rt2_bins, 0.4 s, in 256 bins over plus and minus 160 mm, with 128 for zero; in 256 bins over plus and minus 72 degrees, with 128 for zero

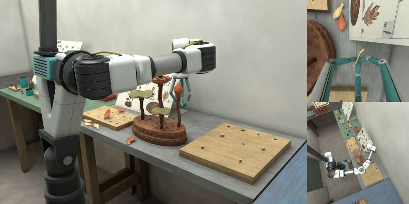R 658 10 91, 2 0 -100, 92 -40 2, 4, tips 0 -10 199, 6 5 198, -6 5 198. Base. Camera -327 -885 543, 63 71 -31, 74 -67 -4

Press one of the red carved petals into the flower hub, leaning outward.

0 81 186 147 121 110 130 255 128 128 128 128 128 128 128 128 128 128 128 128
